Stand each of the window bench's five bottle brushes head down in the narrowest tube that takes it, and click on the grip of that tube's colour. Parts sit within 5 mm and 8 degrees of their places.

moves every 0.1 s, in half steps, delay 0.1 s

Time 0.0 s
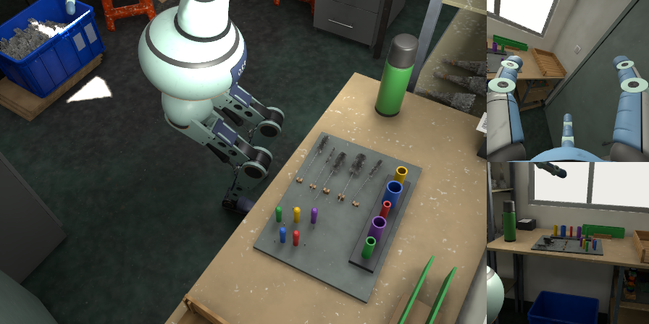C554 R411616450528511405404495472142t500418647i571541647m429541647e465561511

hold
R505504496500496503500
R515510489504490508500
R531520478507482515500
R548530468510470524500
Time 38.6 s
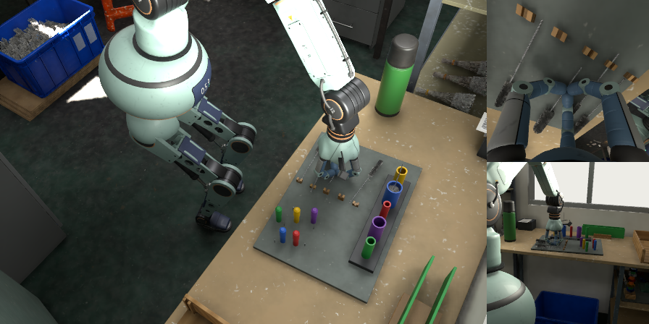C554 R539726402500600499414500552001t500490633i507504633m493504633e496604448

R500500500i495497496
R500494500
R500488500m504497497
R500484500
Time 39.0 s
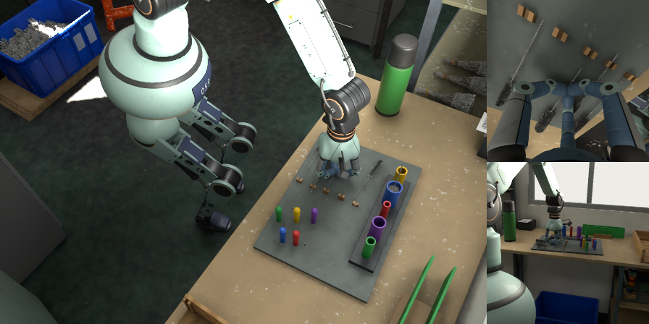C554 R540726402500600499414500552000t500492632i506504632m494504632e496604448

R500478500
R500470500
R500468500
R500468500
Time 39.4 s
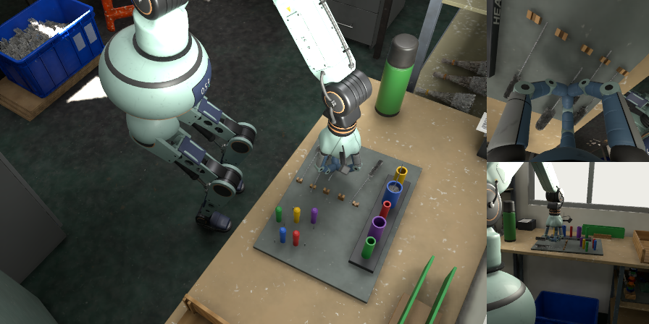C554 R539720402500600499414500552000t500492632i506504632m494503632e495601449

R500474500
R500484500
R500492500
hold
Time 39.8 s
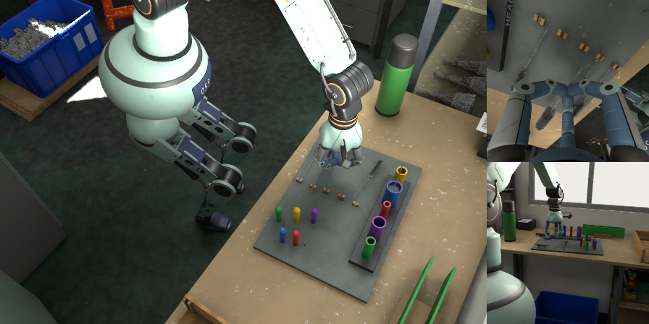C554 R539715402500600499414500552000t500492632i506504632m494503632e493598451

hold
hold
R504496495501494496500
R505492489500488490500
R510488480500482483500
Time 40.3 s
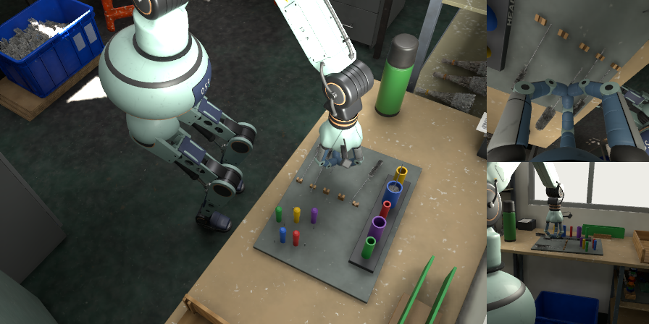C554 R540715401501600499413501550000t500492632i506504632m494503632e493598450

R513484475500476476500
R516478467498472469500
R517474463494468464500
R519470460490468463500
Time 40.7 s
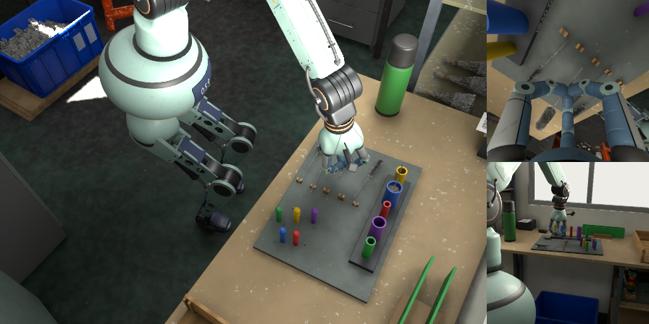C554 R543712396518598501408517535000t500492632i506504632m494503632e489596448

R518470461489472465500
R517468463486472465500
R515468462481474464500
R517466460477476464500
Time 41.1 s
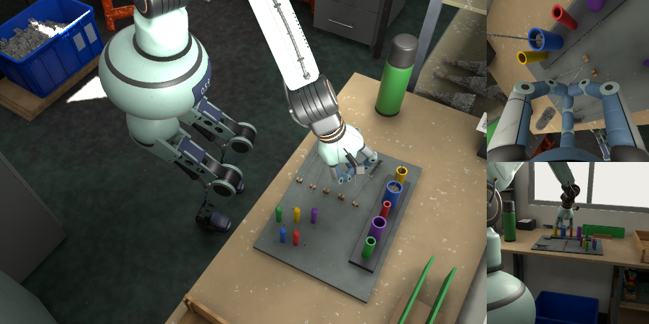C554 R548705388544590500411544512000t500492632i506504632m494503632e484595445

R515464462476476465500
R514464463471478464500
R514464463469480465500
R513462462463480466500
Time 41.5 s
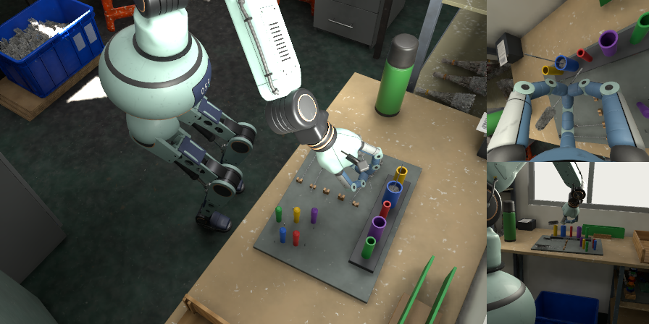C554 R553695378570572493428568484000t500492632i506504632m494503632e479595441

R511460461459480465500
R510462463455482467500
R509462464451484469500
R506464467447486471500
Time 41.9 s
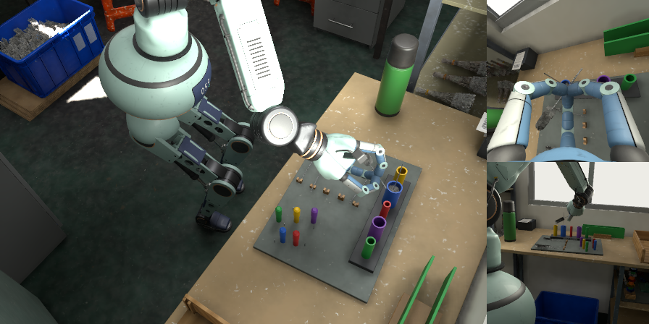C554 R555687370585552486448573456000t500492632i506504632m494503632e477597438

R505468469443490473500
R502470470437492474500
R501474471434496479500
R501480471432500485500
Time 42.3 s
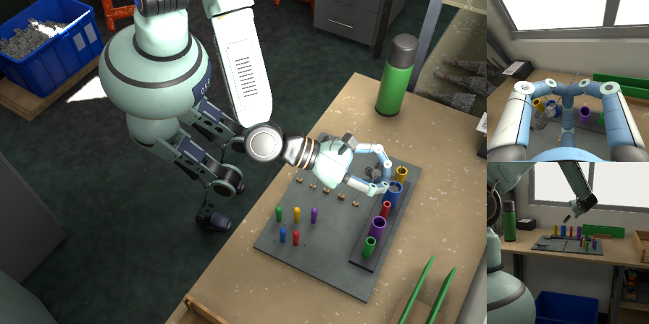C554 R557679363594525477467556424000t500492632i506504632m494503632e477601433

R500486476434502489500
R500494480440504491500
R499500484452504495500
R501500488466504500500
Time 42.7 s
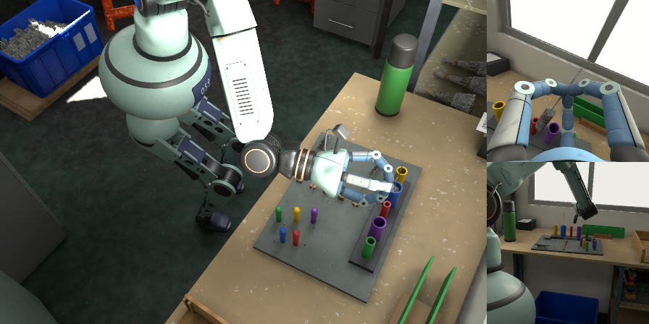C554 R557675357595501469469512406000t500492632i506504632m494503632e478609429

R500500493477504501500
R500502497488502499500
R500502497494502498500
R500500500497500500500
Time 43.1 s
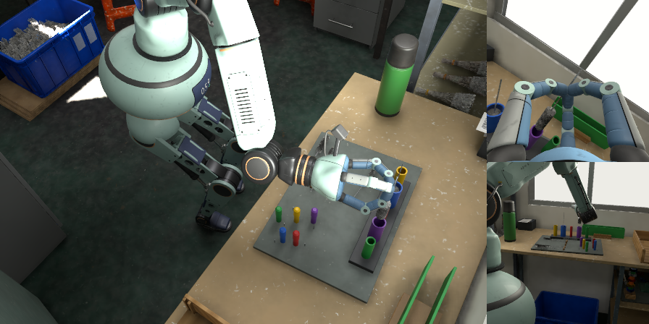C554 R557675355594496467467498406000t500492632i506504632m494503632e479611428

hold
hold
hold
R500510500
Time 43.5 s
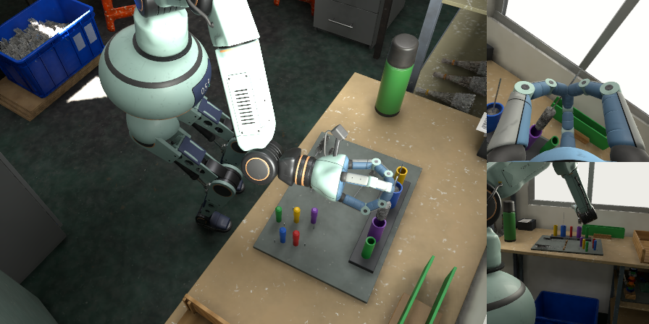C554 R557675355594496467467497406000t500492632i506504632m494503632e479610428

R500520500
R500526500498500499500
R500528500
R500528500
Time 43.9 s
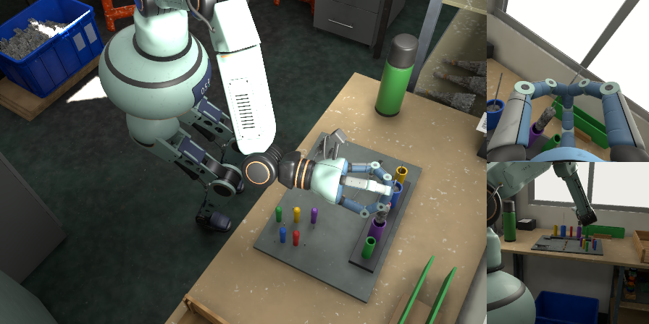C554 R557679355594496467467497406000t500492632i506504632m494503632e480614426

R500528500
R500534500
R500538500502500501500
R500542500505500511500
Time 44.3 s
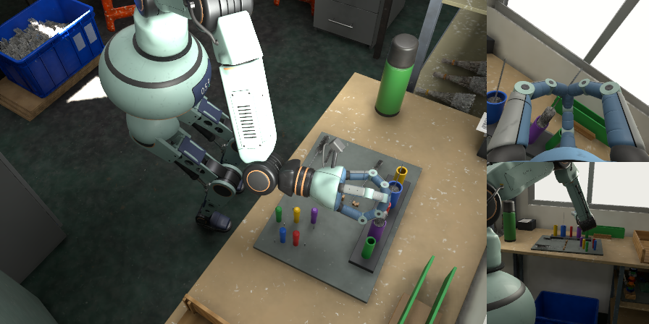C554 R557685355594496467467497406000t500492632i506504632m494503632e480618424

R500538500508500520500
R500532500510502527500
R500524500510500527500
R499516502508500520500
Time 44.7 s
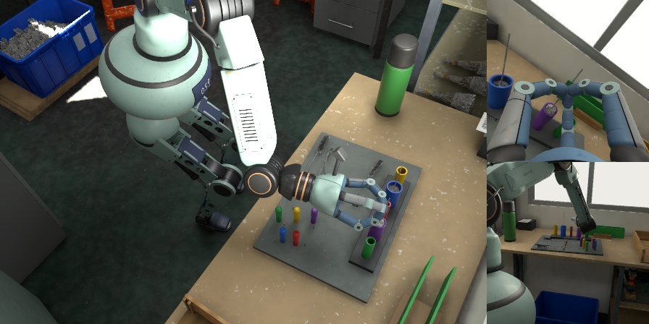C554 R557694355594509467467497406000t500492632i506504632m494503632e481618424

R497514500503500512500
R500508500
hold
hold
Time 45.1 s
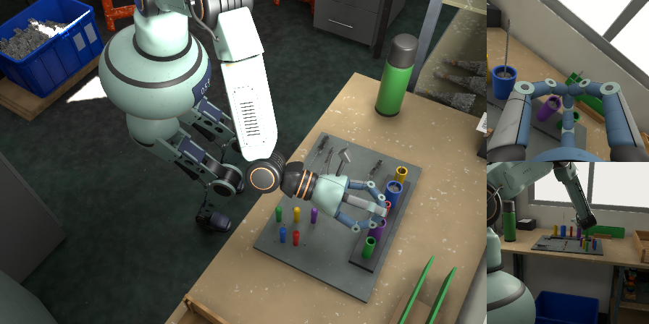C554 R557696355593519467467497406000t500492632i506505632m494504632e481616425

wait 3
Rt500503498i497497497m503498497
Rt500499499i501499498m499500498
Rt500495500i506502500m494503500
Rt500493501i507503501m493503501
Ri505503501m494503501
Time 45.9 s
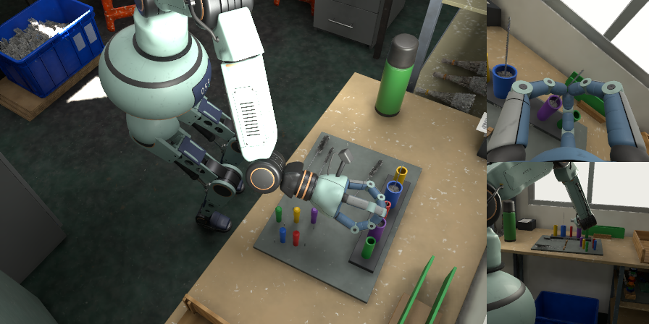C554 R557697355592520467467497406006t500488632i509505632m491505632e481616425

hold
hold
hold
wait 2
R486498505
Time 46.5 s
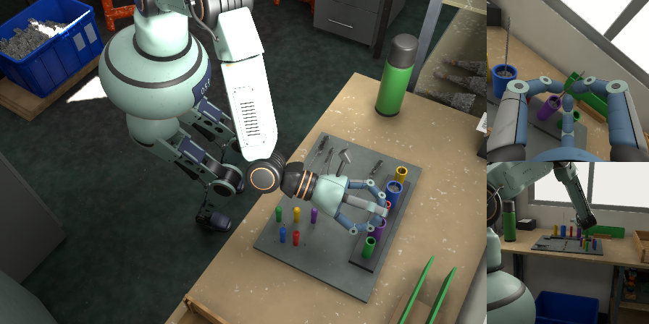C554 R557697355592520467467497406015t500484633i513508633m487508632e481616425

R472494512499500502500
R456492520494494508500
R448494527485486517500
R461498531472476529500
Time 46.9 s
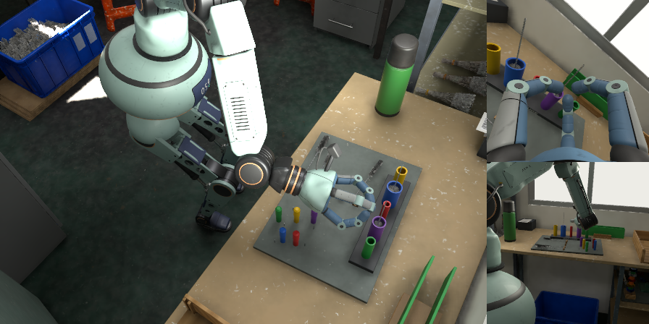C554 R550696359593522469470492405015t500484633i513508633m486508632e478612426

R478506531462466539500
R492510531455458542500
R499510529454454540500
R501510526454452540500
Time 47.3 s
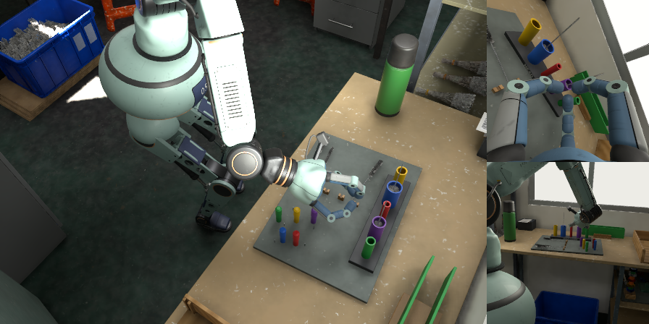C554 R545698366590541484502460409015t500484633i513508633m486508632e474606428

R504510525453450538500
R507512527453448535500
R510512527454444533500
R510512527455442532500
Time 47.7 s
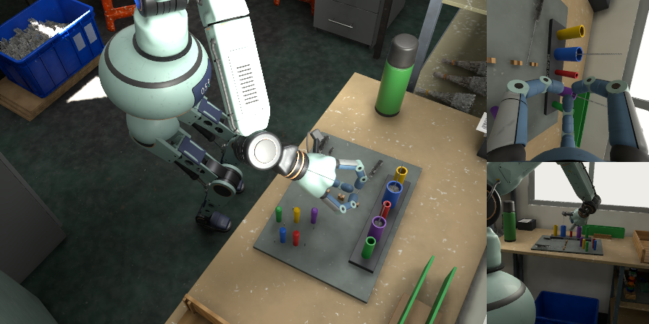C554 R546701373579561499548437438015t500484633i513508633m486508632e475602431

R511512525456442530500
R511510525457440528500
R511510525459436530500
R511512525460434528500
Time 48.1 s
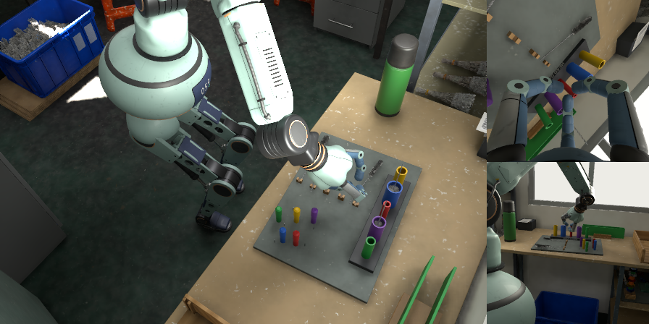C554 R548704378562578508578439490015t500484633i513508633m486508632e479601435

R513514527464434526500
R511514525467434525500
R512514524467432525500
R514514522470430525500
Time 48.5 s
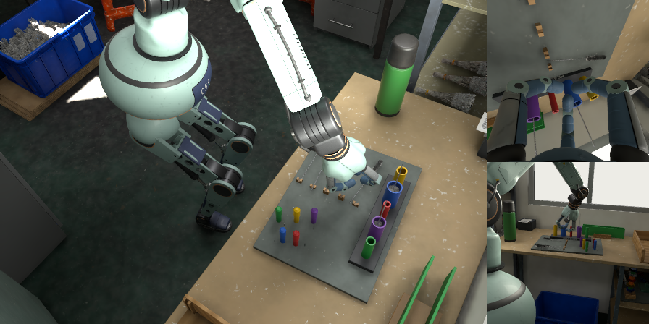C554 R549707384540591511579460547015t500484633i513508633m486508632e485602438

R515516521474430526500
R516516519477432528500
R519516518477434528500
R517514515481444526500
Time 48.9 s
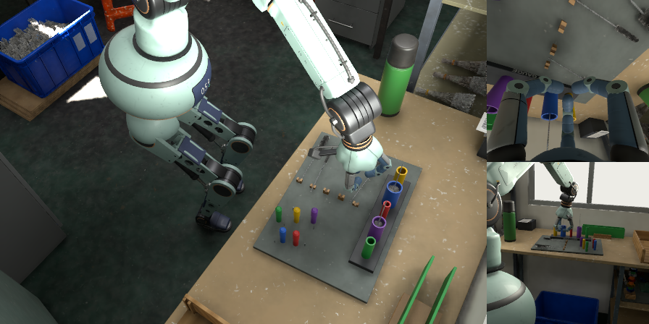C554 R552711389514599506543488590015t500484633i513508633m486508632e494608442

R513512509486456522500
R508508506492470514500
R505506504494482508500
R503502502496490505500
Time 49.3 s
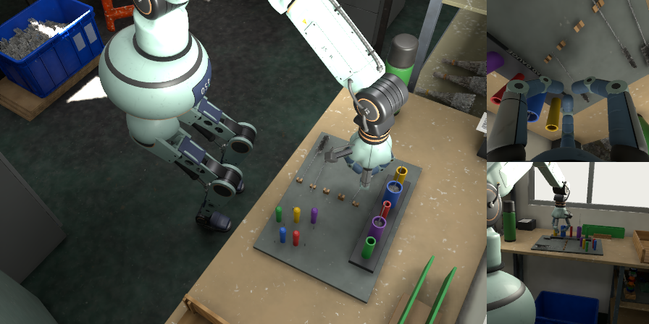C554 R554713390501600501519499598015t500484633i513508633m486508632e498611444

R502502501498494503500
hold
R500500500
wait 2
R504510501
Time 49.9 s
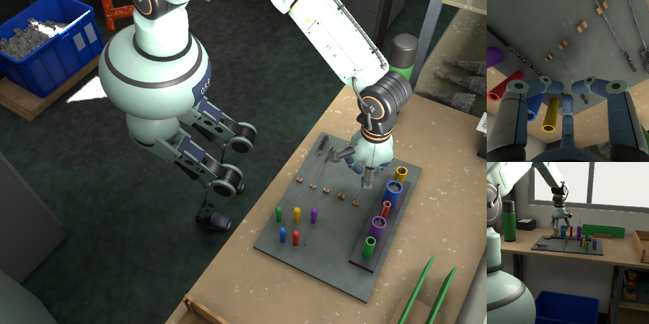C554 R554713390500600500517500599015t500484633i513508633m486508632e499612444

R506524502
R505540504
R503550502501500498500
R502546501
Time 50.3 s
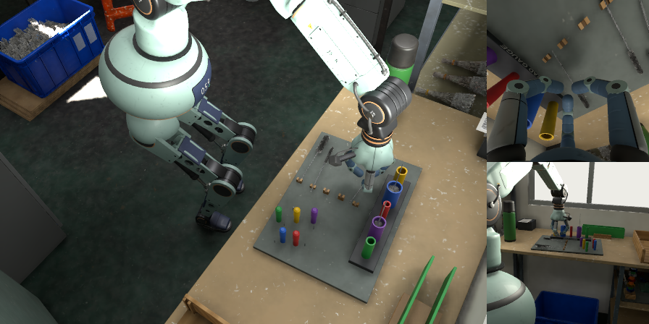C554 R555718390500600500517500599015t500484633i513508633m486508632e500615443

R500534500
R499522502
R500516500
hold
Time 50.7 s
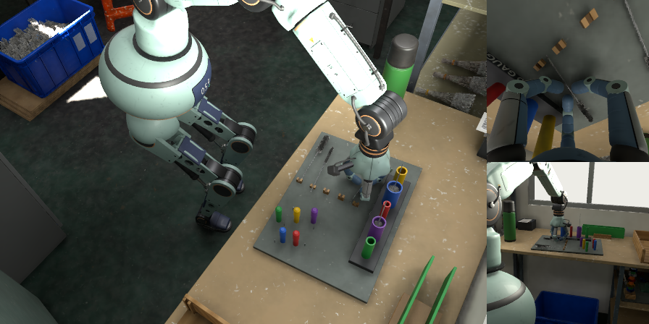C554 R555726391500600500517500599015t500484633i513508633m486508632e501619442

hold
Ri501500500
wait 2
Rt500505500i496498500m504498500
hold
Rm504498500
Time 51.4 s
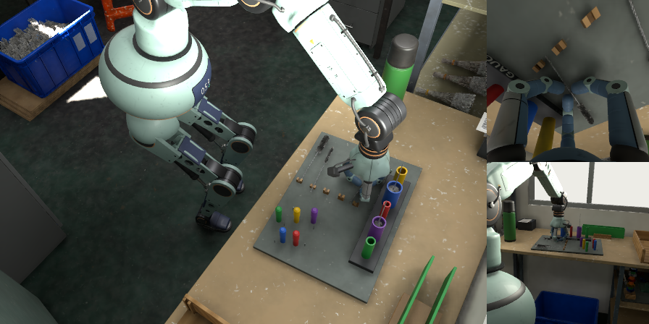C554 R555727391500600500517500599011t500487632i511507632m488507632e502620442

Rt500504500i496498500m504498500
Rt500504500i497498500m504498500
Rt500504500i501500500m504498500
Rt500505500i501500500m504497500
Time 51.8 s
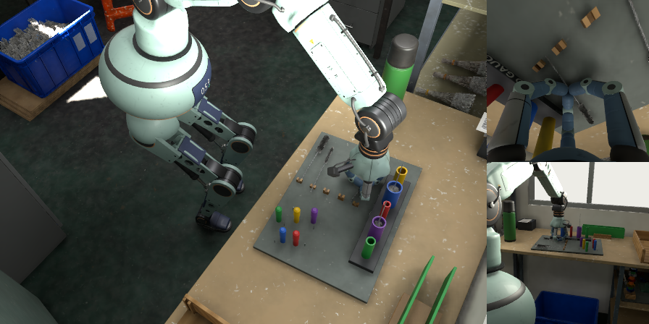C554 R555727391501600500517500599003t500491633i508505633m492505633e502620442

Rt500501499i499499499m501499499
Rt500502498i495497498m503498497
R499504502t500502497i494496497m504497496
R500500500t500503498
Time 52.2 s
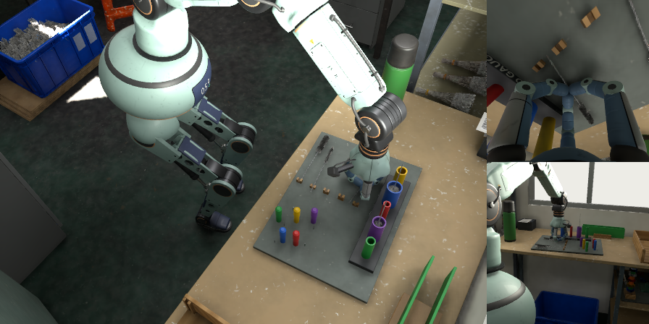C554 R555727391501600500517500599001t500493632i509505632m493504632e502620442

R500494500
R500488500
R500484500
R500478500m505497497
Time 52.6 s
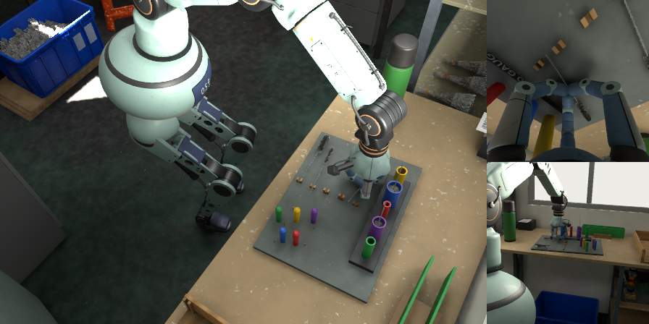C554 R555725391500600500517500599000t500493632i507504632m493504632e501619442

R500470500
R500466500i496498497
R500468500
R500476500
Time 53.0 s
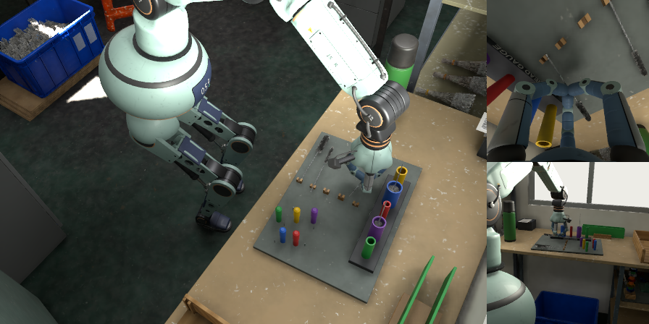C554 R555719391501600500517500599000t500493632i507504632m493504632e500615443

R501484498
R501492498
R500496500
hold
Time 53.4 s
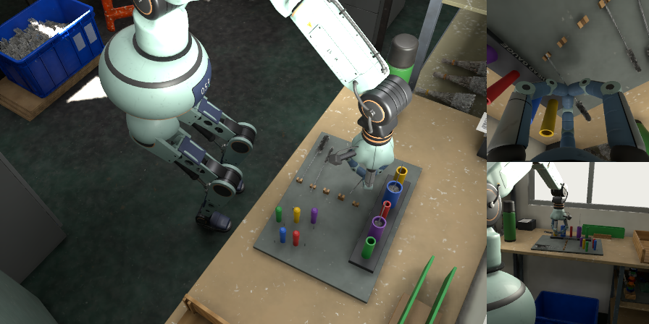C554 R555716391500600500517500599000t500493632i507504632m493504632e500613444

hold
hold
R496498499503510500500
R488494499508522496500
R477488498513540492500
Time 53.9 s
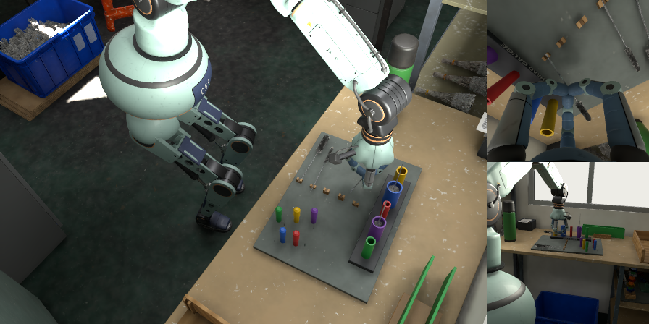C554 R555715391501600502522498598000t500493632i507504632m493504632e499613443

R467484498517556490500
R462482497523568489500
R464480496528578488500
R467480494533580489500
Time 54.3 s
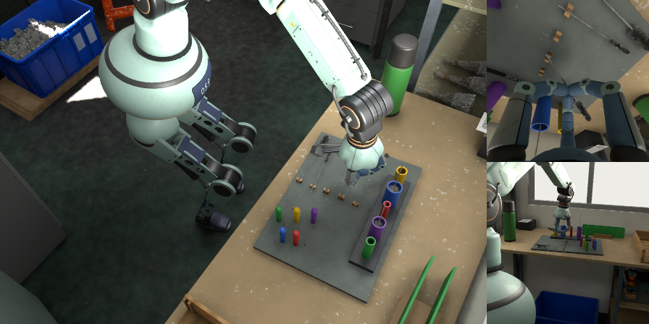C554 R548711391512598513561482577000t500493632i507504632m493504632e491607440

R472478494534580490500
R477478494536578491500
R483476490539576491500
R488476486541574490500
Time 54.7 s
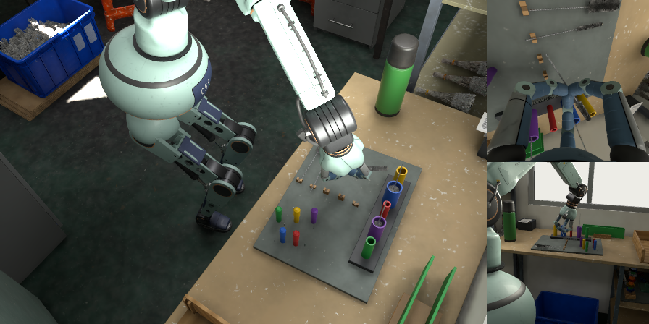C554 R544707390528593524589465529000t500493632i507504632m493504633e486604437

R492476484541572490500
R497476480544570490500
R501476478545568488500
R504476474548566488500
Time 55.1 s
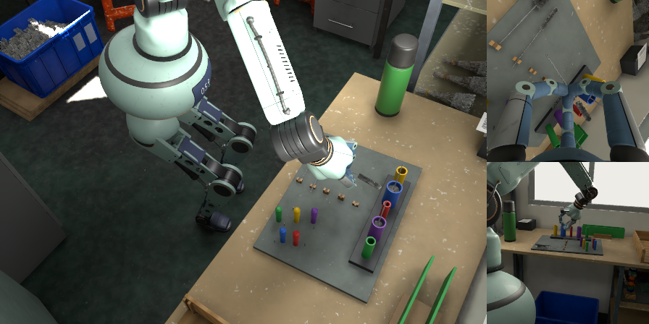C554 R543701386549581530586460467000t500493632i507504632m493504633e480604433

R507474470549562486500
R509472464552562483500
R511472461553558481500
R512470459554554480500
